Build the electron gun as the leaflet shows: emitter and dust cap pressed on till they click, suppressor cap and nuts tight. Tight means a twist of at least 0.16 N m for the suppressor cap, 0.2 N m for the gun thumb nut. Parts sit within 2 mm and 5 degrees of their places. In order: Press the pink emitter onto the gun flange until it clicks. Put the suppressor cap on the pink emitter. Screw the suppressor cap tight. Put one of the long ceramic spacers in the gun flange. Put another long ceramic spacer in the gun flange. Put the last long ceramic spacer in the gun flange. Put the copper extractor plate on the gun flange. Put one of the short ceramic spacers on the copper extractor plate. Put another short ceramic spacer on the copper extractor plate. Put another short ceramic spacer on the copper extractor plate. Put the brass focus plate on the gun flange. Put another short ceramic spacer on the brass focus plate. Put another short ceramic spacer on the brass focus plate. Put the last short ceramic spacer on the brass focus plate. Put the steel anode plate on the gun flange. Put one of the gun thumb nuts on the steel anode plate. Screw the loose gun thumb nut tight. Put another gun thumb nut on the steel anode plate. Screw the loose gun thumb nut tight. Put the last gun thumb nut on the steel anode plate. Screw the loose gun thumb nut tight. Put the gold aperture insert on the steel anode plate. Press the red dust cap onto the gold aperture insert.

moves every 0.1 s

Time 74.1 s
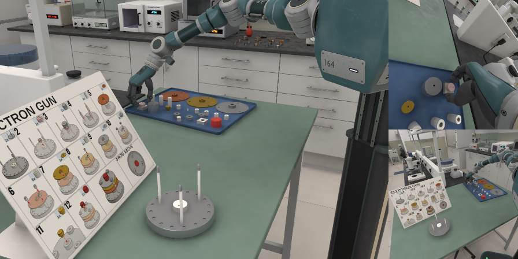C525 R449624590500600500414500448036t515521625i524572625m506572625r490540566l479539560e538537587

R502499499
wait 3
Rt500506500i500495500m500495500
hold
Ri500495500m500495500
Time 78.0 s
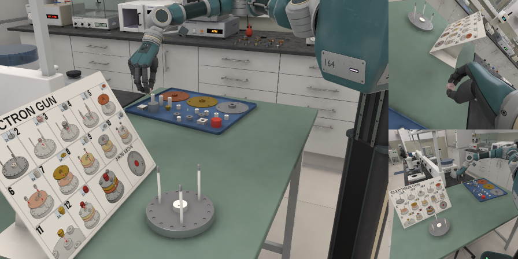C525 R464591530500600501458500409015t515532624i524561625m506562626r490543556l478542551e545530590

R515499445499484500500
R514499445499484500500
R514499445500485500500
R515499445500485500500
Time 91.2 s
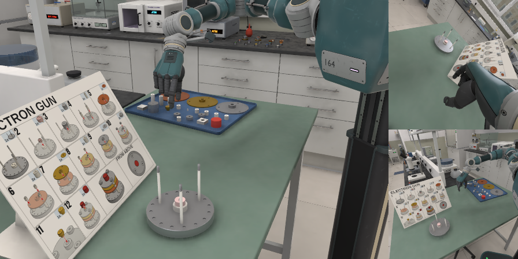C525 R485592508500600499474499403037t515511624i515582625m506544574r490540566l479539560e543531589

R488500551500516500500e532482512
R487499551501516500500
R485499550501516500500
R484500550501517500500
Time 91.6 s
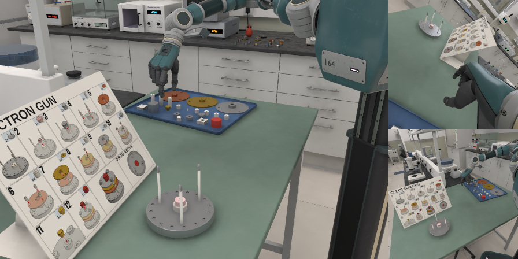C525 R478592531500600500452500413037t515511624i515582625m506544574r490540566l479539560e555524593

R483499550500517501500
R483499550500516501500
R483499550501516500500
R484500548501517500500
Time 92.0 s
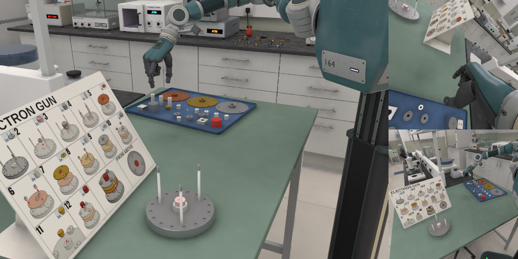C525 R471592553500600500431500428037t515511624i515582625m506544574r490540566l479539560e561520594

R485502544500518500500
R486504539500518500500
R488506534501518500500
R489512533501515501500
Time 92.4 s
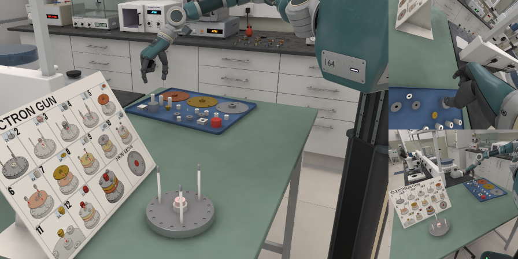C525 R464595570500600500414500449037t515511624i515582625m506544574r490540566l479539560e561519594

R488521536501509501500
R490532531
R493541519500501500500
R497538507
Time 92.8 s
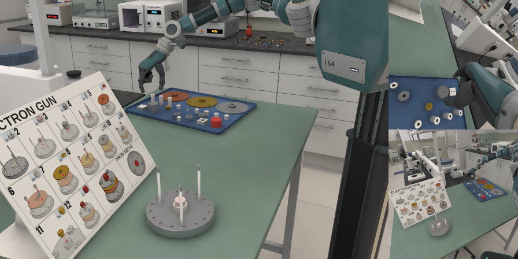C525 R460610582500600499411500453037t515511624i515582625m506544574r490540566l479539560e556525593

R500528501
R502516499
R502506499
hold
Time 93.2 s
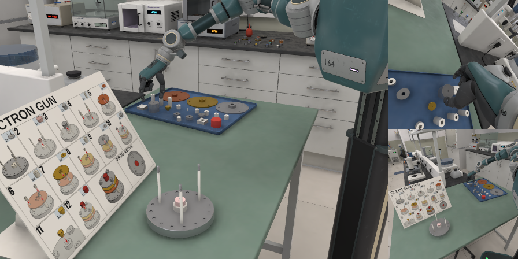C525 R460616582500600499411500453037t515511624i515582625m506544574r490540566l479539560e553528592

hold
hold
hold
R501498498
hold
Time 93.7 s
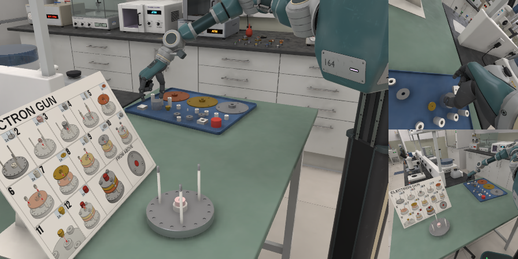C525 R460616582500600500412500453037t515511624i515582625m506544574r490540566l479539560e553528592

hold
hold
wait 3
R502491501501502500500
R503483504501504500500
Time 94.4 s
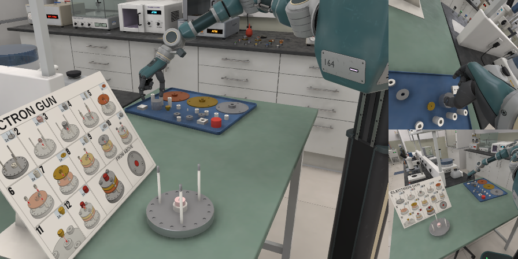C525 R460614582500600500411500455037t515511624i515582625m506544574r490540566l479539560e553527593

R504486504500509500500
R503493504500514500500
R503497504500516500500
R503498505500517501500
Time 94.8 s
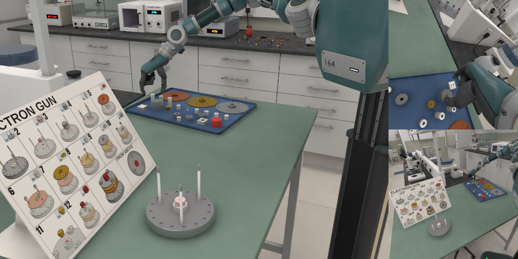C525 R462611585500600500403500475037t515511624i515582625m506544574r490540566l479539560e556522593

R503499505500517501500
R503500505500516500500
R503501503500516500500
R502503502500514500500
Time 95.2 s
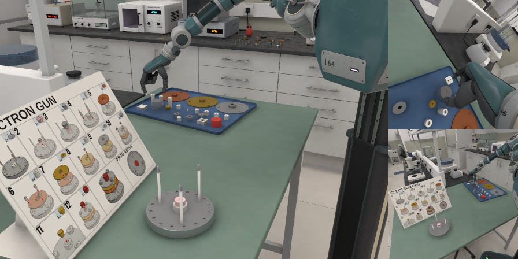C525 R463612588500600501400500499037t515511624i515582625m506544574r490540566l479539560e553514591

R502509501499508500500
R502514501
R502510500500501501500
hold
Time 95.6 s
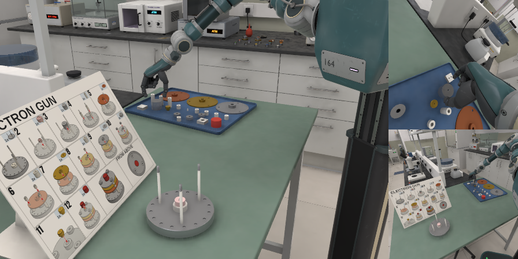C525 R463616589500600500400500504037t515511624i515582625m506544574r490540566l479539560e550514589

hold
hold
hold
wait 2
R502501497
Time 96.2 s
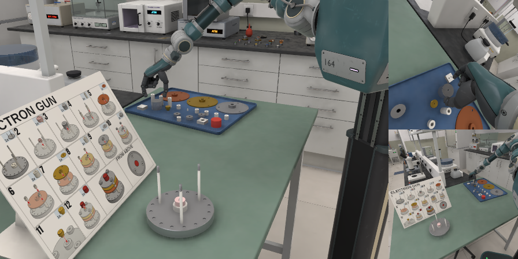C525 R463616589500600500400500504037t515511624i515582625m506544574r490540566l479539560e550514589

hold
hold
hold
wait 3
R502506499
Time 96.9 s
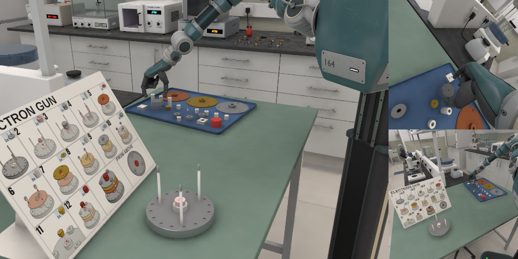C525 R463616589499600500400499504037t515511624i515582625m506544574r490540566l479539560e550514589

R503512500
R504515501
R504512501
R503507499
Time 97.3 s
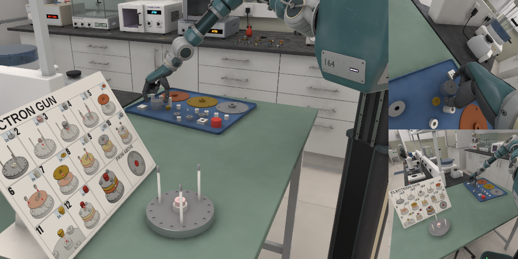C525 R464622590500600500400500504037t515511624i515582625m506544574r490540566l479539560e548517589

hold
R502500497
hold
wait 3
R502500496
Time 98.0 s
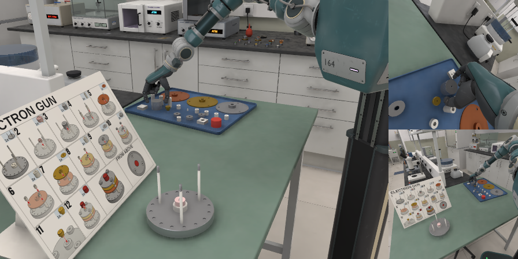C525 R464623590500600500400500504037t515511624i515582625m506544574r490540566l479539560e548517589

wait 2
R502499497
hold
Rt500505500i500495500
hold
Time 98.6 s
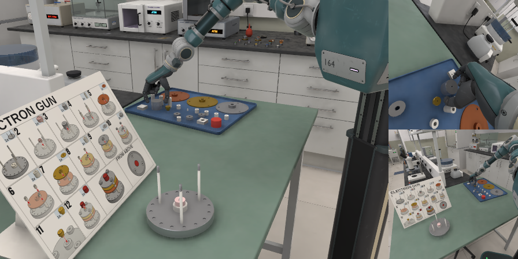C525 R464623590500600500400500504034t515513624i515580625m506544574r490540566l479539560e548517589

Rt500505500i500495500
Rt500504500i500495500
Rt500504500i500495500
hold
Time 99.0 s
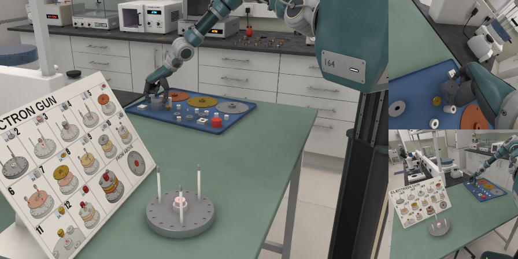C525 R464623590500600500400500504026t515518624i515574625m506544574r490540566l479539560e548517589

Rt500504500i500496500
Rt500504500i500501500
Rt500504500i500501500
Rt500503499i500496499r500500499
Rt500508498i501489498m500500497r500500497l500500498
Rt500506499i501491499
Rt500507499m500500497r500500497l501500497
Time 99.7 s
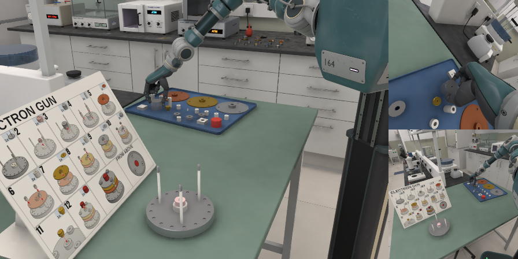C525 R464623590500600500400500504022t515521624i515572625m507544571r490540564l479539558e548517589

Rt500508499m500500497r500500497l501501497
Rt500509499i500492499m500500497r500500497
Ri501491499m500500497r500500497l500500498
Rt501510498m500500497r500500497l500500498
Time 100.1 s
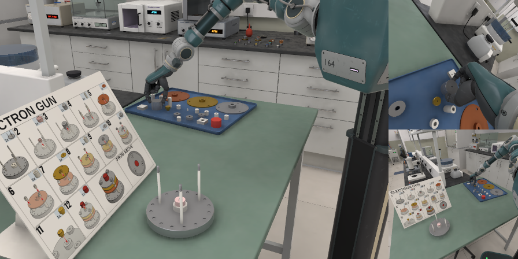C525 R464622590499600500400499504022t515521624i515572625m507544568r490540561l479539555e548517589

R502495497i501490498m500500497l500500498
R502486497m500500497r500501497l500501498
R502473497t501510498m500500497l500501498
R502460497
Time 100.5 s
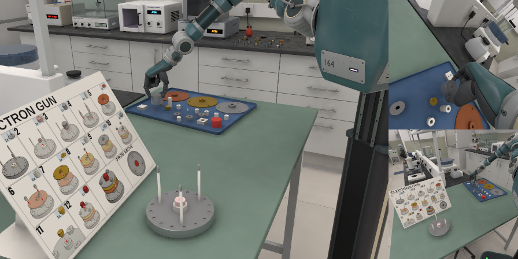C525 R464614590500600500400500504022t515521624i515572625m507544564r490541558l479540552e551513589

R502452493t501513498i502488498m500501498r500501499l500501499
R503449488t501514497i502487497l500501499
R506454481500499499500t501516497i502485497r500501499
R508463472500496499500t501517496i502483496r499501499
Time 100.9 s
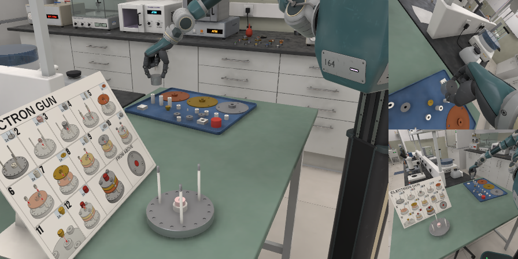C525 R465594584500600500400500502022t516522624i516572625m507545563r490542557l478541551e559503588

R508475468500491500500
R507485470500485500500r500501499
R508492469500482500500r500501499
R509496464499481500500
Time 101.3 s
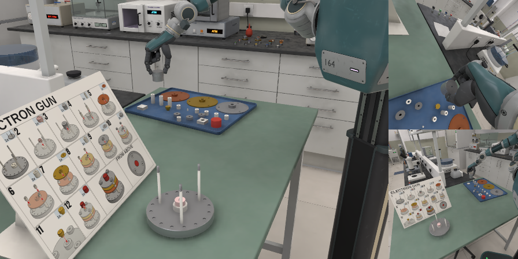C525 R469588571500600501402500480021t515522624i516572625m507545563r490543556l478541551e564502589

R511497458499481500500
R511498453500482500500
R512500451500482500500
R512500451500481500500
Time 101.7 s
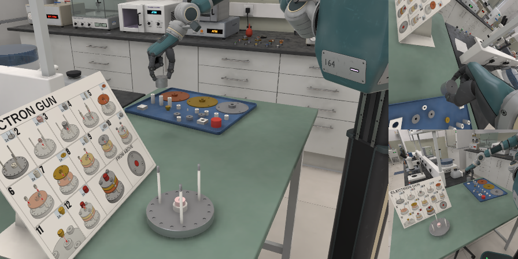C525 R473588551499600500412500453021t515522624i516572625m507545563r490543556l478541551e564506591

R512499451500481500500
R513500451500481499500
R512500451500481500500
R512499451499482500500
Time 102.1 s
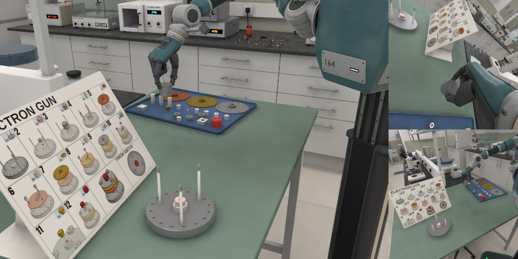C525 R478588530499600501429500430021t515522624i516572625m507545563r490543556l478541551e559512591

R512499451499482499500
R511500451500481500500
R510500451500481500500
R510500451499482500500
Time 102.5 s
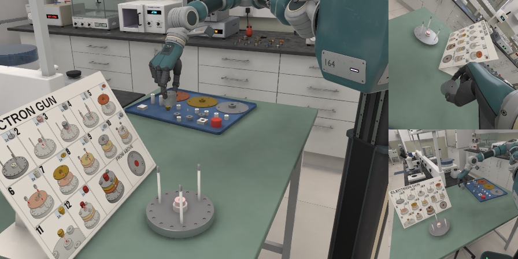C525 R482588508500600500452500412021t515522624i516572625m507545563r490543556l478541551e548522590

R509499451499482500500
R508499451500481500500
R508499451500481500500
R507500451500482500500
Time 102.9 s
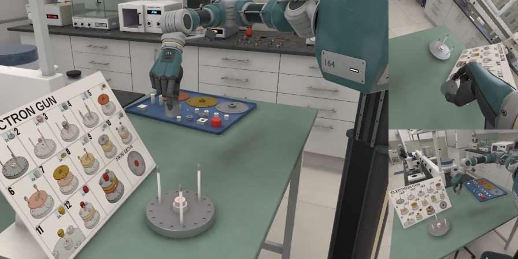C525 R485588487500600500479500402021t515522624i516572625m507545563r490543556l478541551e532540583

R507500451500482500500
R506499451499482500500
R506499451499481500500e467527457
R506499451500481500500e468520454
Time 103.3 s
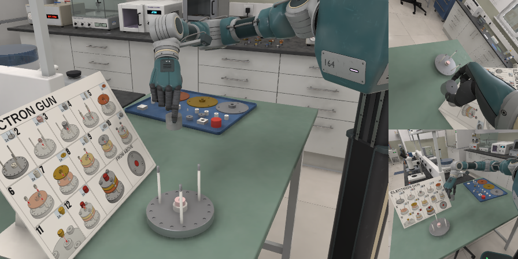C525 R487588466500600500507500400021t515522624i516572625m507545563r490543556l478541551e516556565

R506499450500482500500
R507499450500482500500
R507500451500482501500
R506499451499481501500
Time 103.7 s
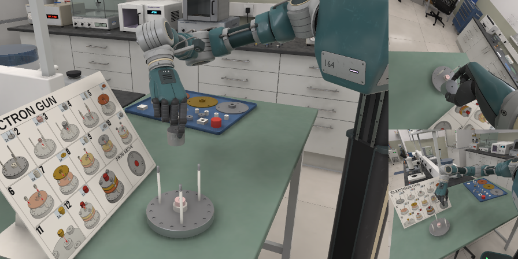C525 R488588444500600500535500406021t515522624i516572625m507545563r490543556l478541551e504562542

R506499453499481500500t502517496i501483496
R506499456500482500500
R505501462500484501500
R504502469499488501500
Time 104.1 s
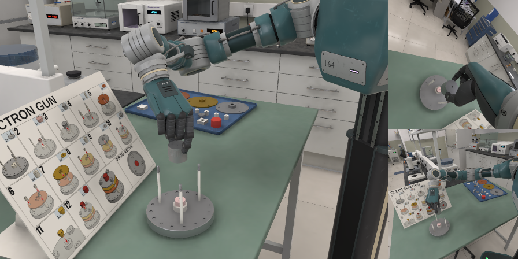C525 R490589426500600500558500419021t516522624i515572625m507545563r490543556l478541551e499563519

R503505479500493500500
R503509489500497500500
R502509495
hold
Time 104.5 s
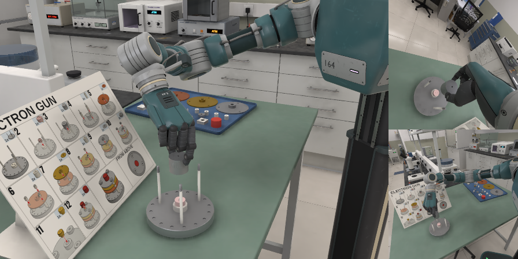C525 R490592421500600500562500421021t516522624i515572625m507545563r490543556l478541551e499565513

hold
R502499499
hold
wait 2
R501499502
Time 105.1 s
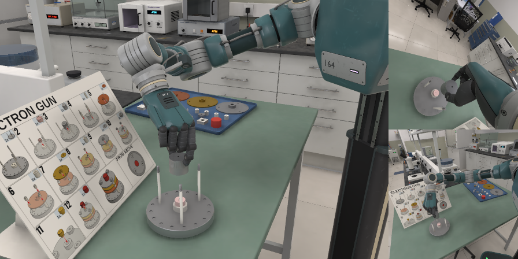C525 R490592421500600500561500421021t516522624i515572625m507545563r490543556l478541551e499565512

hold
hold
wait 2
Rt500517496
hold
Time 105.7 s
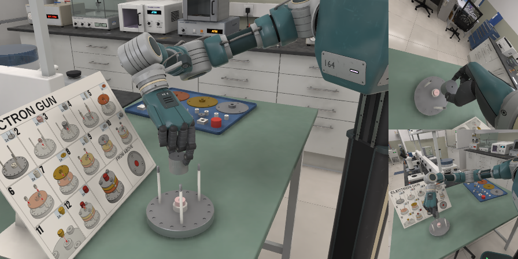C525 R490592422500600500561500421021t516522624i515572625m507545563r490543556l478541551e499565513

hold
R502509501
R502519502e503506504
R501525502e504508504
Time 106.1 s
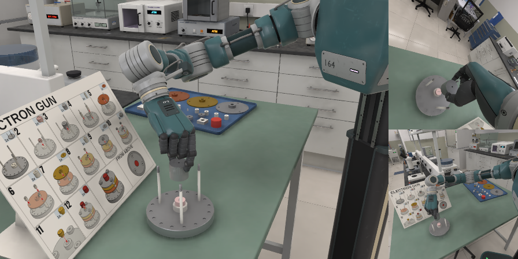C525 R490598422500600500561500421021t515522624i515572625m507545563r490543556l478541551e499566514

R501527501e504510502
R502528499
R502526499
R502521500
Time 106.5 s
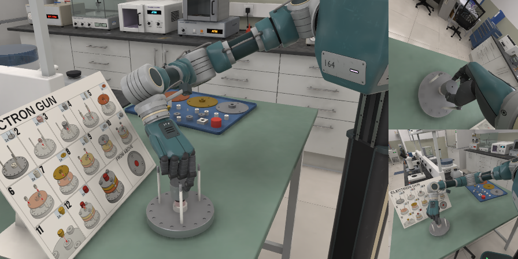C525 R490610422500600500561500421021t515522624i515572625m507545563r490543556l478541551e501571515

R501516500
R501508500
hold
hold
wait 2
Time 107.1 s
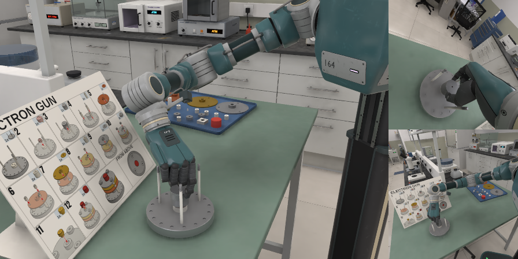C525 R490613422500600500561500421021t515522624i515572625m507545563r490543556l478541551e502573515

hold
R502501499
R502503498
R502504498
R502504499
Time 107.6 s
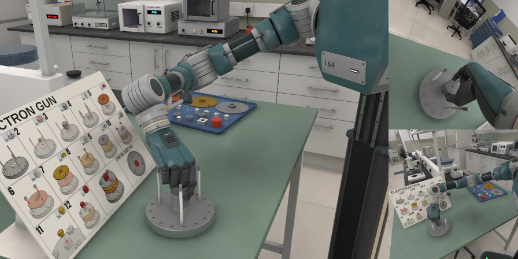C525 R491614422500600500561500421021t515522624i515572625m507545563r490543556l478541551e503574514

R502505500
R502505500
R501503500t500516496i503483496
R501499499
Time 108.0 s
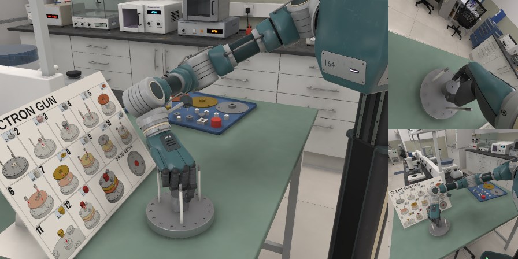C525 R491616422500600499561499421021t515522624i515572625m507545563r490543556l478541551e503574515

hold
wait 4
Rt501514497i501486497m500500501r500500501l500500501
Rt500499500i500501500m500500502
Rt499495500i501505500m500500503r500499502l500499502
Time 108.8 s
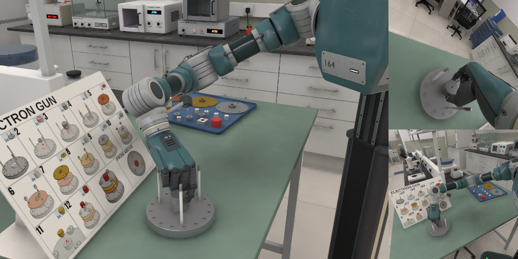C525 R491616422500600500561500421023t515520624i515573625m507545564r490543557l478542552e503574514

Rt494496500i507504500r500499502l501499502
Rt486501500i513500500m500500502r500499502l501499502
Rt482506500i517494500m500500502r500500502l501500502
Rt484509500i514492500
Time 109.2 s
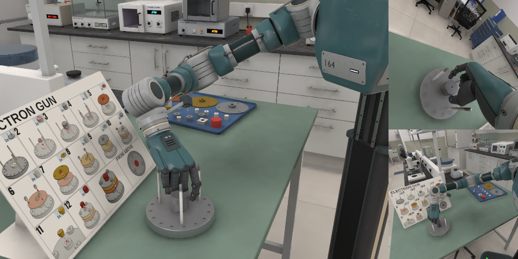C525 R491616422500600500561500421023t500521625i531572626m507545567r490542559l479540554e503574514

Rt495511500i506490499m500500502r500500501
Rt506515500i496486498r500500501l500500501
Rt513518498i490482495
Rt516513499i491486496r500500501
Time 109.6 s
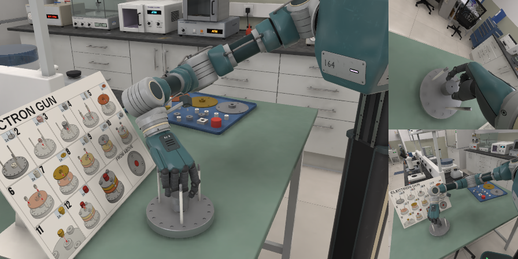C525 R490616422500600500561500421010t497529624i532563625m507545568r490542561l478541555e503574514

Ri492487496m500500501
Rt516512499i492487496
Rt516514497i492487495
Rt517515496i491487494l500500501
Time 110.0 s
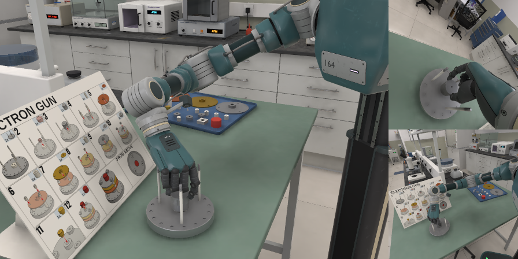C525 R490616422500600500562500421016t502525625i529566625m507545569r490542561l478541555e503574514

Rt517516495i491486494
Rt516518495i491485495r500500501
Rt514519495i492484495
R502499501t513520495l501500500
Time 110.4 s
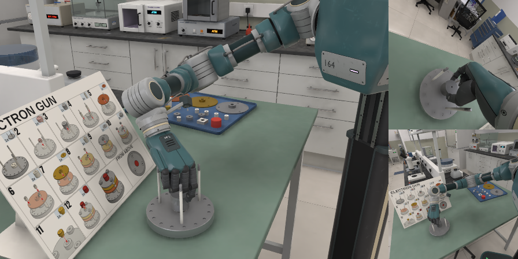C525 R491616422500600499562499421021t513521625i517570625m506545569r490542562l478541556e503574514

Rt505500499i495502500
Rt503497499i498504500
Rt501496499i499505500
Rt497497500i503503500
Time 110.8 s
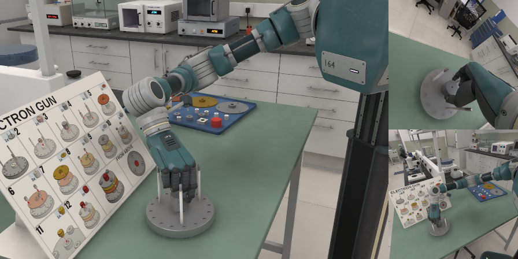C525 R491616422500600500562500421027t517519624i514575625m507545569r490542562l479541556e503574515

Rt489499500i511500500
R501500499t482504500i518496500
Rt481508500i519492500
Rt489510500i511491500
